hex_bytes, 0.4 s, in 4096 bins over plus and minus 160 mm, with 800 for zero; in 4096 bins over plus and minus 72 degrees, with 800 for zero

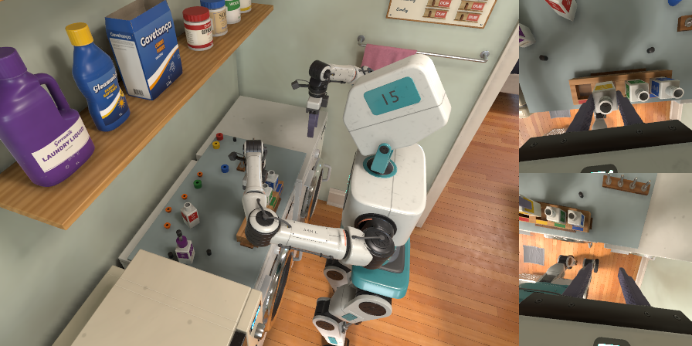R 206 821 1069, 0 100 0, 33 0 94, 62. L -31 966 817, 0 100 0, 30 0 96, 50. Base. Camera 1121, -1 71 71, 100 1 0

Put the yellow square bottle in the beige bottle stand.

80080080080080080084779786B8688007FD851A2C800800800
